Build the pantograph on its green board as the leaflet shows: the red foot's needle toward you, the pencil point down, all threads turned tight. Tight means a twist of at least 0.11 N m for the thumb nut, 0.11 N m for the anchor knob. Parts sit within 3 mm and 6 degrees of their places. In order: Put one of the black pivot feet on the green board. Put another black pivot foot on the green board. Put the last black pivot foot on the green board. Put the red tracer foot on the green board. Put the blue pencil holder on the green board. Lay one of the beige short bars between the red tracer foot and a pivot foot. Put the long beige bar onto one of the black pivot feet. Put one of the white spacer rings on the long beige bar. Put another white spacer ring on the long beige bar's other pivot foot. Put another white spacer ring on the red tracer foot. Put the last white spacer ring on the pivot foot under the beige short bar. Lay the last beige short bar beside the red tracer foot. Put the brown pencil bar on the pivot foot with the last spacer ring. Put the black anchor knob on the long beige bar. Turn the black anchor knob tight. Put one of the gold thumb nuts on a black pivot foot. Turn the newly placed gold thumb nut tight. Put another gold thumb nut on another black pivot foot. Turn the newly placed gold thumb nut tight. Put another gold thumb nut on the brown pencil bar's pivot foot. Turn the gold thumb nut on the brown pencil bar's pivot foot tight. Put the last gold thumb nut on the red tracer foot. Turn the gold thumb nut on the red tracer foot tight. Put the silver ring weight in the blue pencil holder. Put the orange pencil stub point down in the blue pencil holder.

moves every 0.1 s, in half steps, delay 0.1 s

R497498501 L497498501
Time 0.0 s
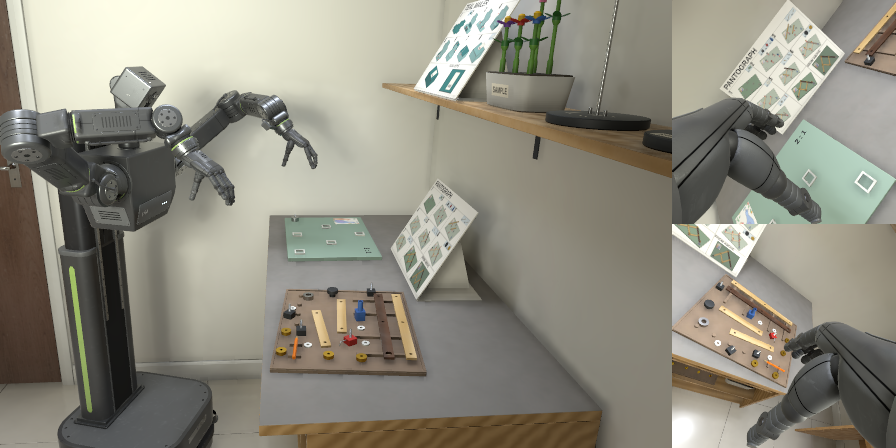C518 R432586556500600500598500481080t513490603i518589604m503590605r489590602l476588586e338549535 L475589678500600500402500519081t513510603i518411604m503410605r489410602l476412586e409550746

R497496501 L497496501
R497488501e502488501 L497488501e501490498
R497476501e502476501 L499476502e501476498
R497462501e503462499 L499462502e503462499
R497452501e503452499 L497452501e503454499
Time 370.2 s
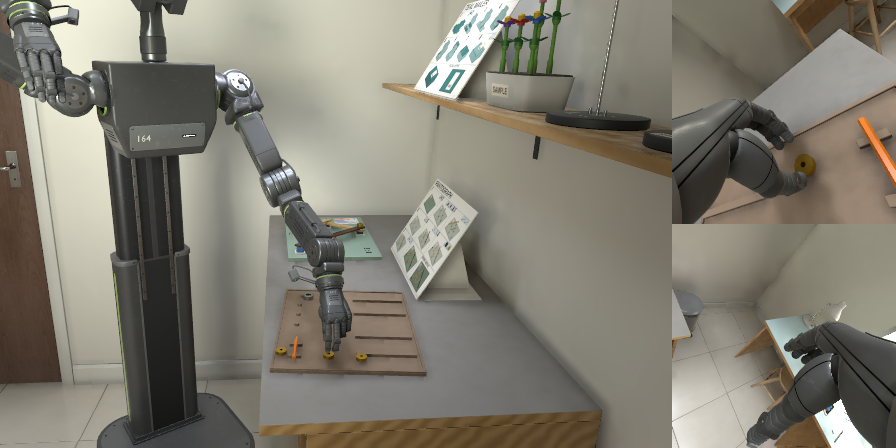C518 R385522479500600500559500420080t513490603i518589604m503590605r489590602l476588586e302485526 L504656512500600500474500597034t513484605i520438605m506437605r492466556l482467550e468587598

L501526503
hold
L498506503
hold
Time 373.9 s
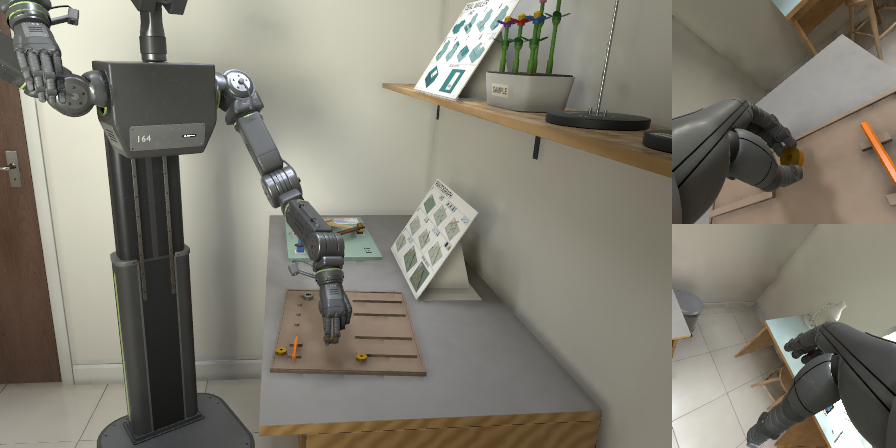C518 R385522479500600500559500420080t513490603i518589604m503590605r489590602l476588586e301485526 L504652513500600500474500597017t512476605i520446606m505446605r492465548l482466543e469588601

L513480587499480502500r499499499
L520484626499470502500
L525488654498464503500
L526492667498458503500
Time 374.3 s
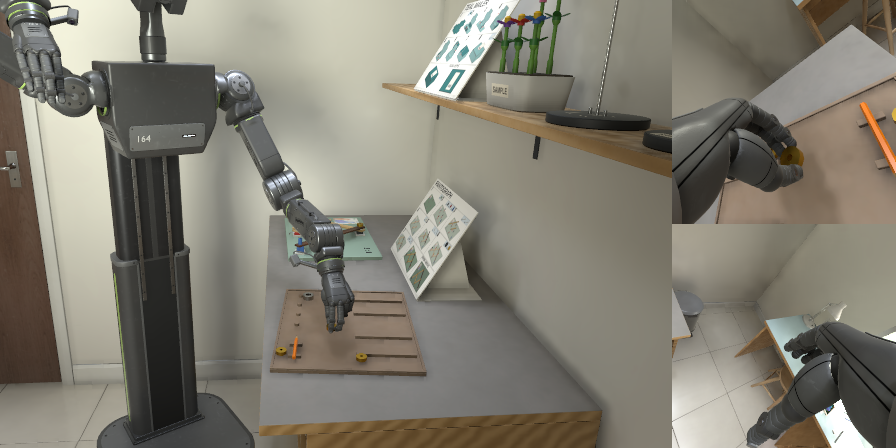C518 R385522478500600500559500420080t513490603i518589604m503590605r489590602l476588586e301485526 L506649525500600499464500593017t512476605i520446606m505446605r491465547l482465543e468594615

L526492667498456503500
L525492666499454502500
L525492666499450502500
L526492667499448502500
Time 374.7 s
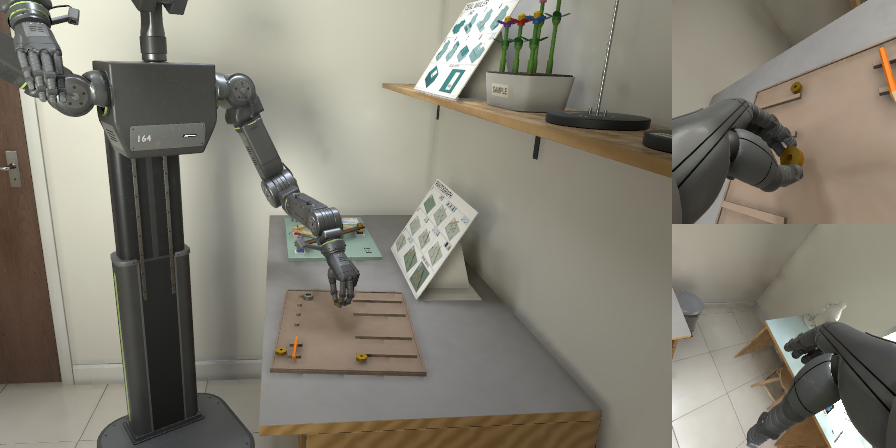C518 R385522479500600500559500420080t513490603i518589604m503590605r489590602l476588586e302485526 L511647558498600497438501578017t512476605i520446606m505446605r491465547l482465543e461599646

L526492667499444502500
L526492667498442499500
L525494666498440499500
L524494663498438499500
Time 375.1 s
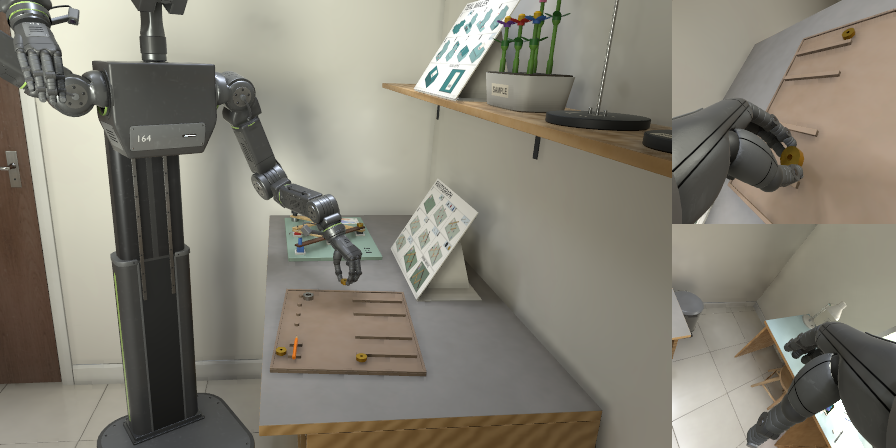C518 R385522479500600500559500420080t513490603i518589604m503590605r489590602l476588586e302485526 L515646583499600495418502557017t512476605i520446606m505446605r491465547l482465543e452598660

L521494648499444502500
L517496620500454500500
L512498582500468500500t501485495r500499500
L506500545
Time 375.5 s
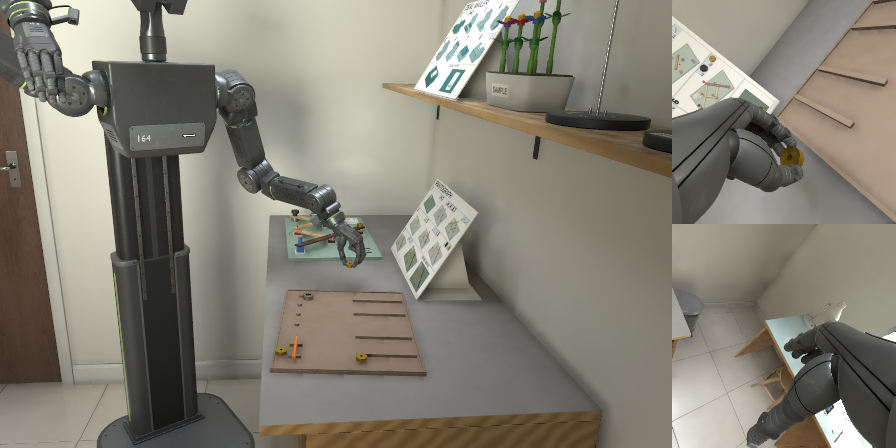C518 R385522479500600500559500420080t513490603i518589604m503590605r489590602l476588586e302485526 L518644609500600493404502526017t512476605i520446606m505446605r491465547l482465543e441596669

hold
hold
Lt502490497i499508497m500504498l500499500
hold
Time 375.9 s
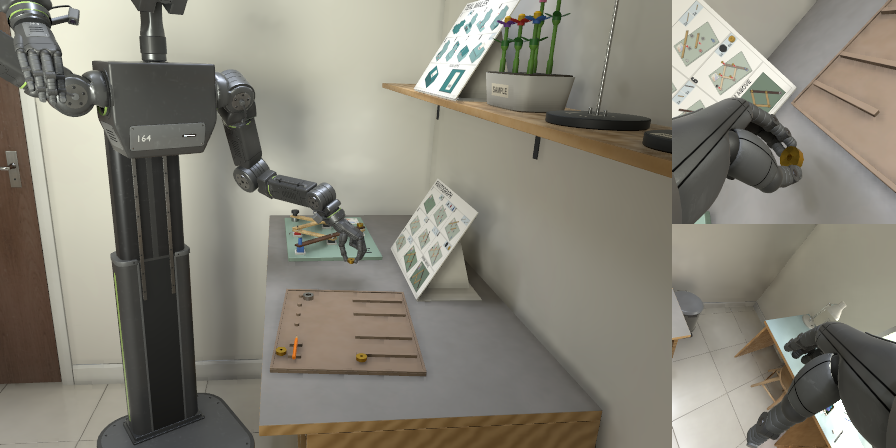C518 R386522479500600500559500420080t513490603i518589604m503590605r489590602l476588586e302485526 L519644614501600494402502519017t511476604i520446606m505446605r491464547l482465543e438596670

hold
Lt503488497i499507498m500503499
L500500500
hold
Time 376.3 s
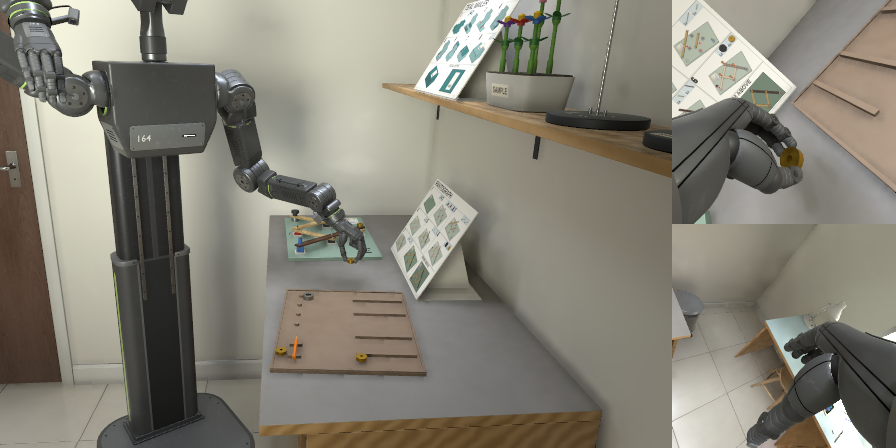C518 R386522479500600500559500420080t513490603i518589604m503590605r489590602l476588586e302485526 L519644614501600494402502519017t512477604i520447605m505447605r491464547l481464543e438596670

hold
L499500502
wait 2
Lt502487497i499508498 B500501503
Lm500504499 B501503510
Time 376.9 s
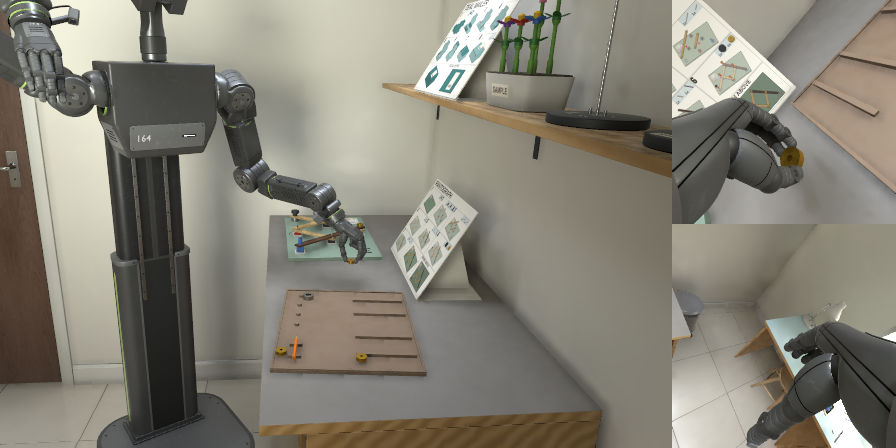C518 R386522479500600500559500420080t513490603i518589604m503590605r489590602l476588586e302485526 L519645614501600494402502519017t512477604i520446606m505447605r491464547l481464543e438596670

L499500502 B501507521
Lt502487496i498509497 B501511532
Lm500505498 B501514542
Lt502486496 B502517552
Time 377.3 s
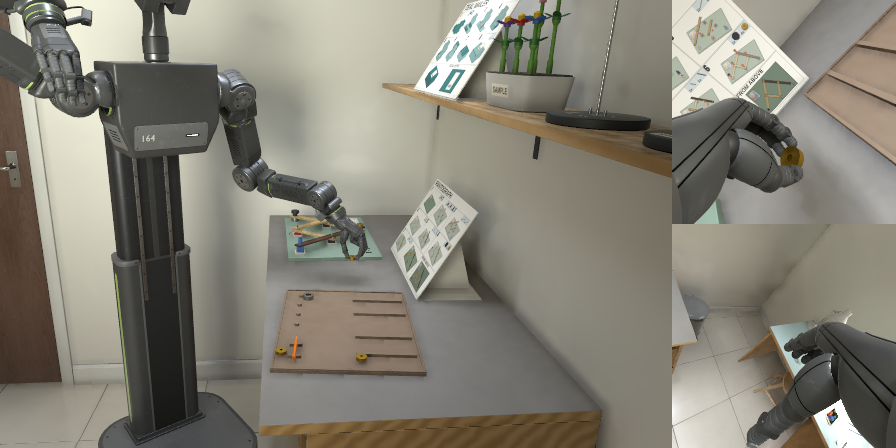C518 R395522480500600500564500423080t513490603i518589604m503590605r489590602l476588586e310485523 L521644623502600494401502513017t512476605i521446606m505446605r491464547l481464543e437596675

B502520560
B502522567
Lt502485496i498510497 B502524572
B502525576
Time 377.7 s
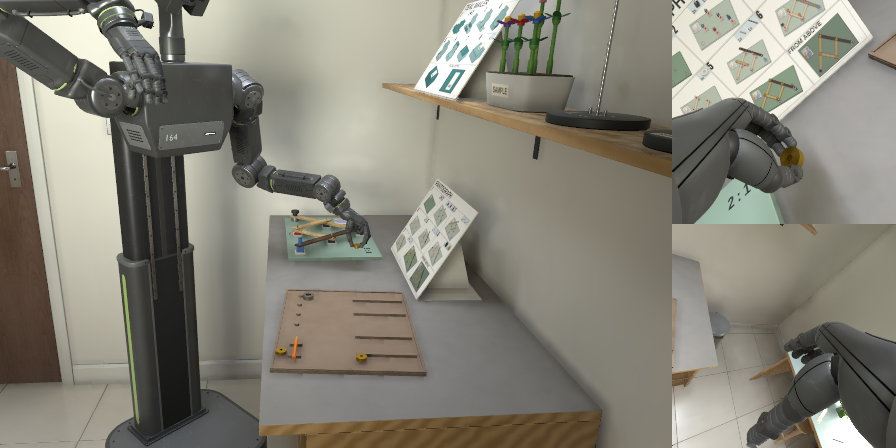C518 R426522490500600500576500435080t513490603i518589604m503590605r489590602l476588586e334485517 L525645652502600494400502496017t512476604i520446606m505446605r491464547l481464543e433596688

Lm500505498 B502526579
B501526580
B501526579
B502525576
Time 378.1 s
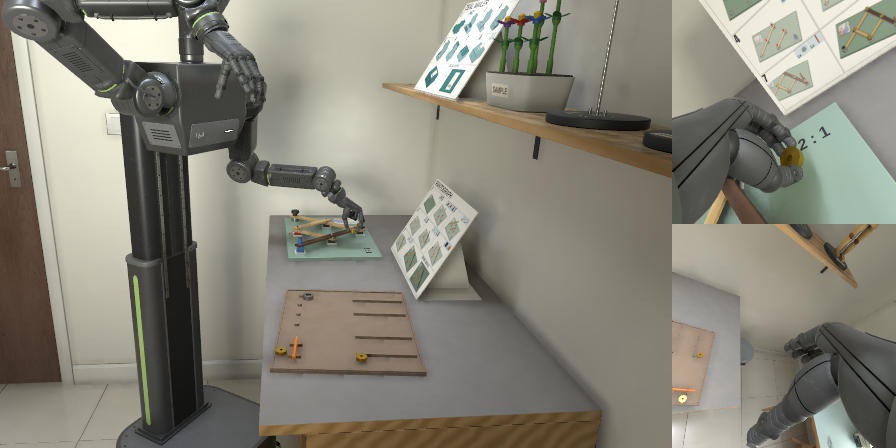C518 R468522514500600500591500458080t513490603i518589604m503590605r489590602l476588586e375485516 L520645697504600495405502470017t512476605i520446606m505447605r491464547l481464543e420596709

B502524573
B502522567
B502520560
B501517552
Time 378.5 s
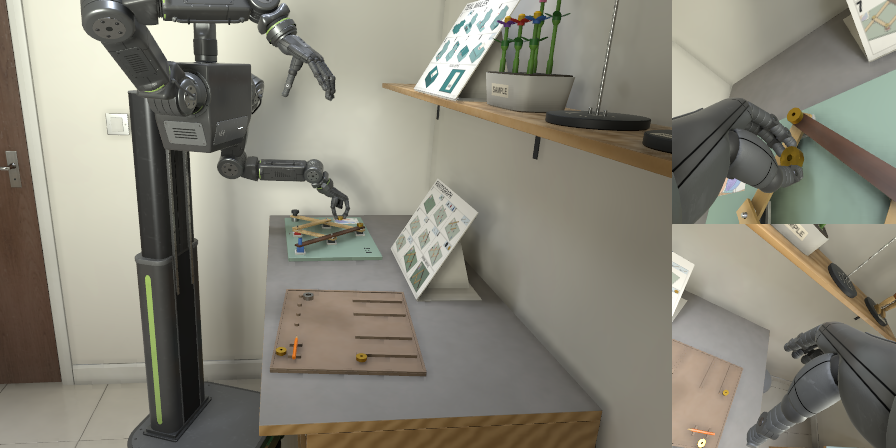C518 R495522541500600500598500478080t513490603i518589604m503590605r489590602l476588586e404485523 L508645730505600496413502450017t512476605i520446606m505447605r491464547l481464543e409596721

B501514543
B501510532
B501507521
B500504511
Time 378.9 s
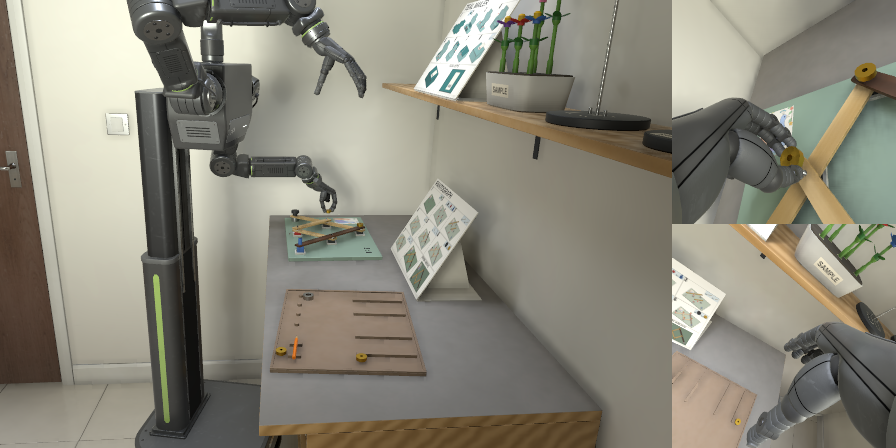C518 R508522558500600500599500490080t513490603i518589604m503590605r489590602l476588586e417485528 L498645748505600496420502440017t512476605i520446606m505447605r491464547l481464543e402596726

hold
hold
hold
hold
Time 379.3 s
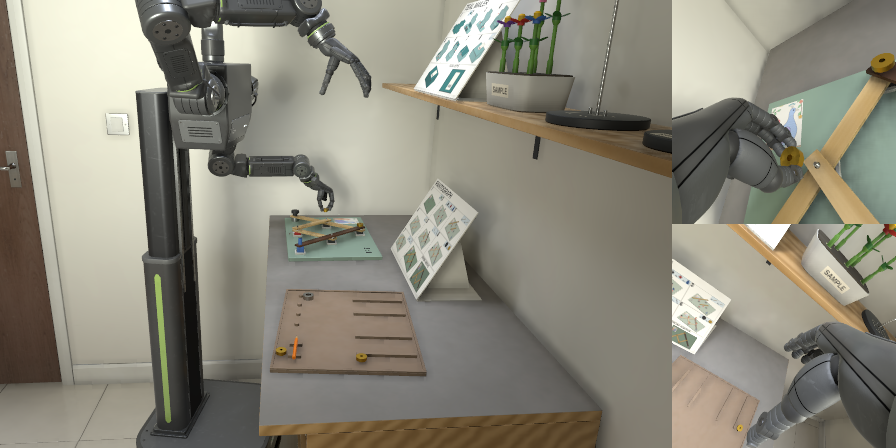C518 R509522559500600500600500491080t513490603i518589604m503590605r489590602l476588586e418485529 L497645749505600497420502439017t512476605i520446606m505447605r491464547l481464543e401596726

hold
hold
Le498484531
Le498462571
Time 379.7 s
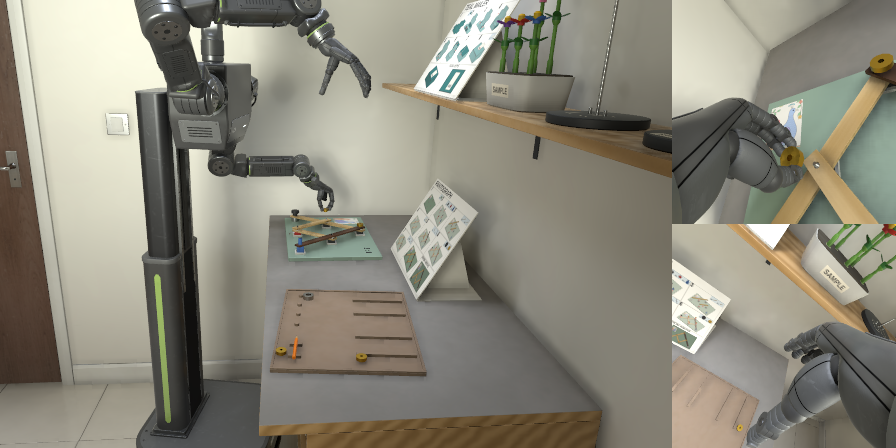C518 R509522559500600500600500491080t513490603i518589604m503590605r489590602l476588586e418485529 L497645749505600497420502439017t512476605i520446606m505447605r491464547l481464543e401596726

Le502442602
Le513430610
Le524422608
Le537418601
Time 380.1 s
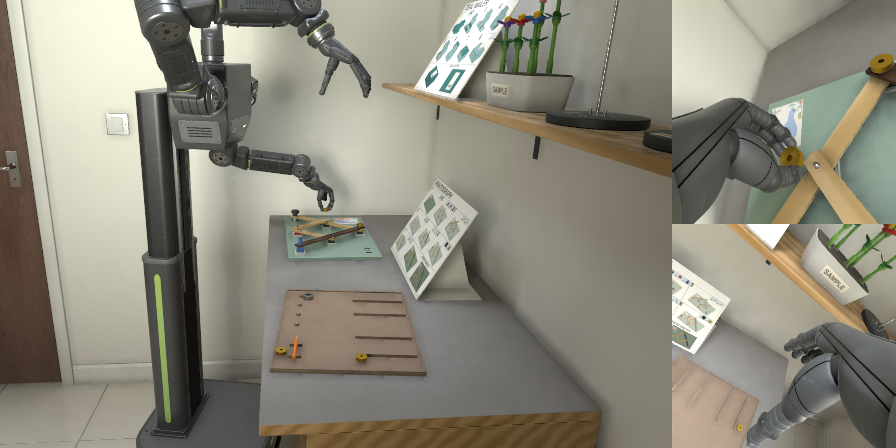C518 R509522559500600500600500491080t513490603i518589604m503590605r489590602l476588586e418485529 L497645749505600497420503439017t512476605i520446606m505447605r491464547l481464543e403584746

Le549414594
L498498499e558414586
Le567414575
Le559430554
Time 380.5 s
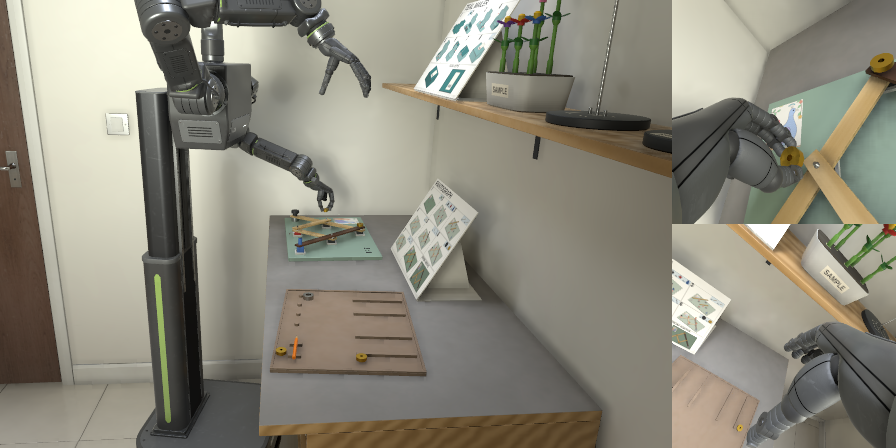C518 R509522560500600500600500491080t513490603i518589604m503590605r489590602l476588586e418485529 L497645749506600497420503440017t512476605i520446606m505447605r491464547l481464543e409573758

hold
hold
hold
hold
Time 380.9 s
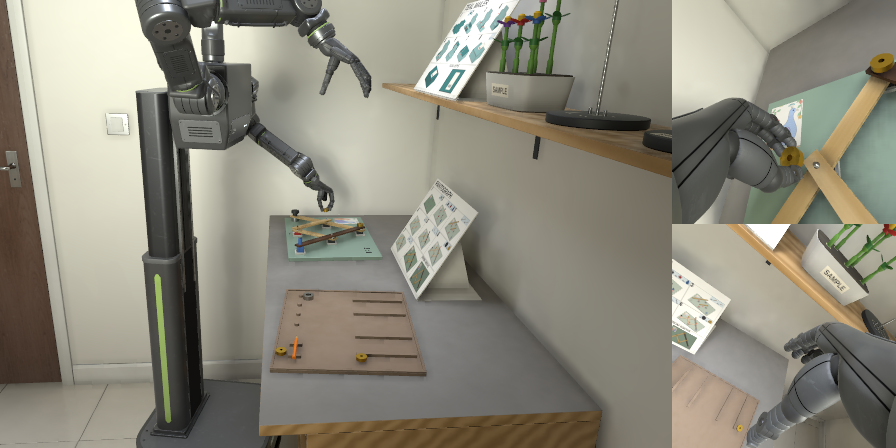C518 R509522560500600500600500491080t513490603i518589604m503590605r489590602l476588586e418485529 L497645749505600497420502439017t512476605i520446606m505447605r491464547l481464543e416564765

hold
L499506497
L501512494
L503518490
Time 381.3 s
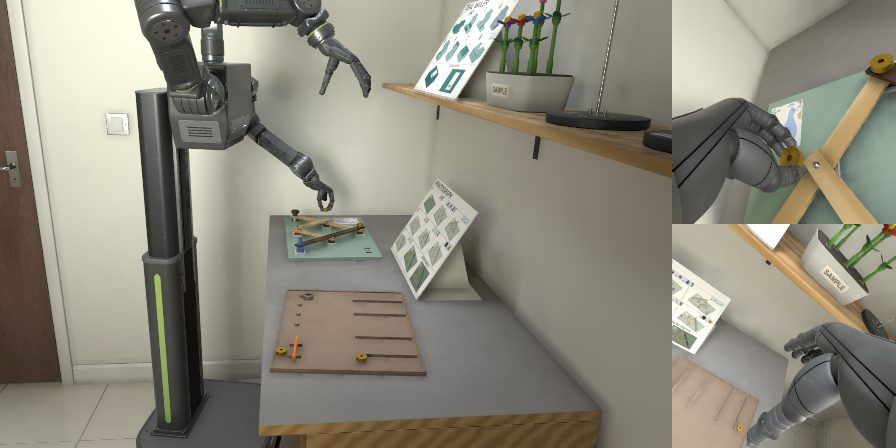C518 R509522560500600500600500491080t513490603i518589604m503590605r489590602l476588586e418485529 L497645749505600496420502439017t512476605i520446606m505447605r491464547l481464543e416565764

L503518488
L503516488
L501516491
L500516496
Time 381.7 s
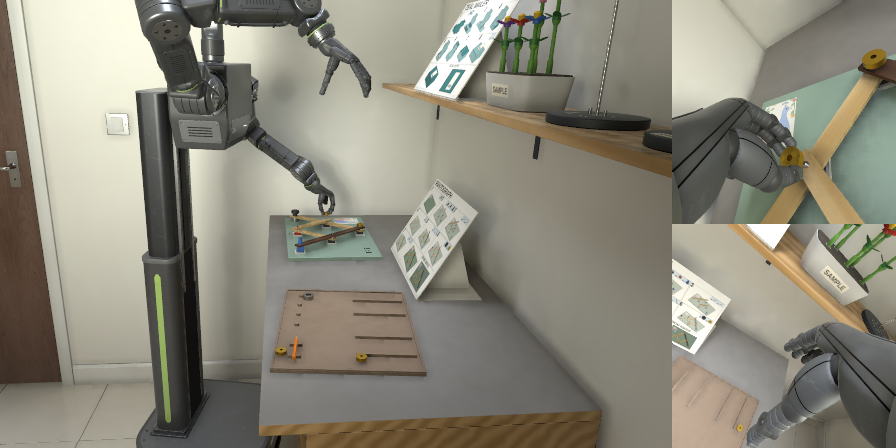C518 R509522560500600500600500491080t513490603i518589604m503590605r489590602l476588586e418485529 L498648747505600497420502439017t512476605i520446606m505447605r491464547l481464543e416568762

L499514497
L498508499
hold
hold
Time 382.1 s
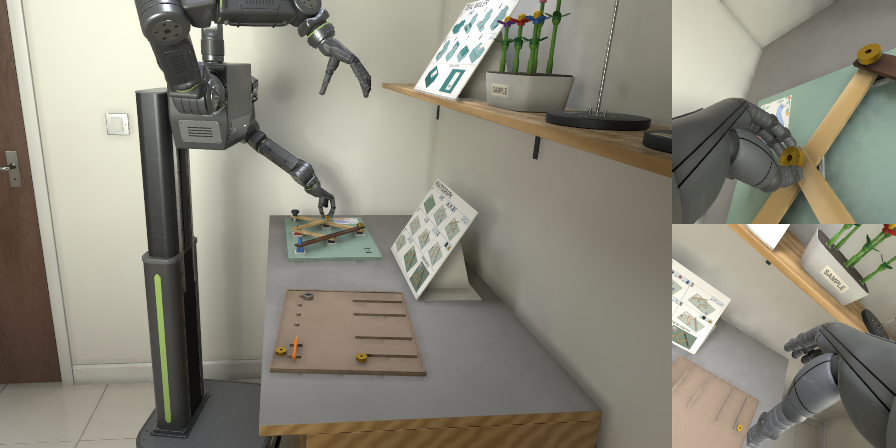C518 R509522560500600500600500491080t513490603i518589604m503590605r489590602l476588586e418485529 L498651747505600497420502439017t512476605i520446606m505447605r491464547l481464543e416571761

L497500501502522501500
L497500501502546501500e517454531
L497500501500568500500
L498500503500580500500t501485495
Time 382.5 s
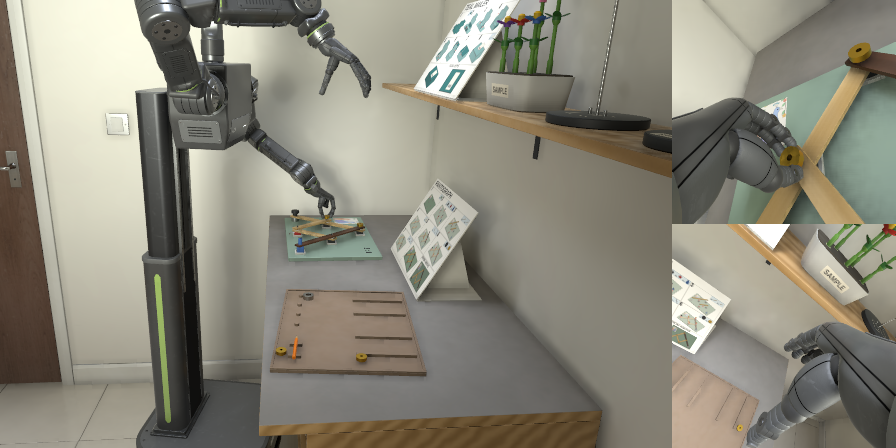C518 R509522559500600500600500491080t513490603i518589604m503590605r489590602l476588586e418485529 L498651747504600497414502449017t512476605i520446606m505447605r491464547l481464543e417568763

L498500503500588500500
L498498503500590500500
L499498502500586500500
L499500502500582500500
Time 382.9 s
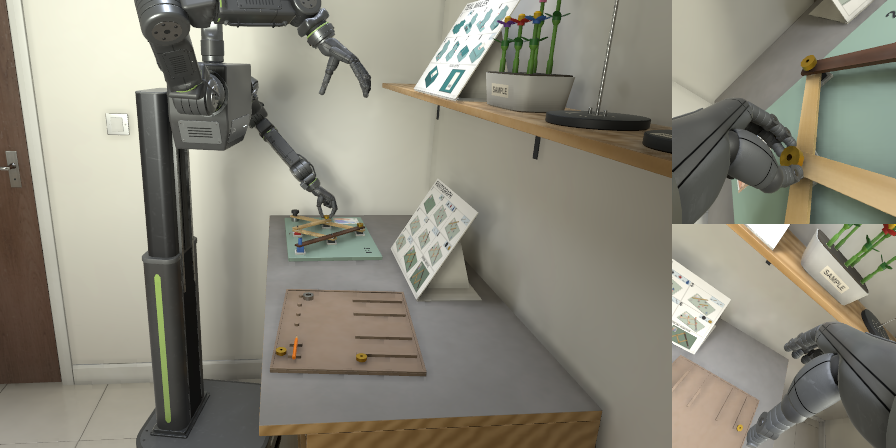C518 R509522560500600500600500491080t513490603i518589604m503590605r489590602l476588586e418485529 L498651747502600495400502499017t512476604i520446606m505447605r491464547l481464543e425555769

L499500502500578500500
L498498503499578502500e559474498
L497498505499582502500
L495500501501586503500
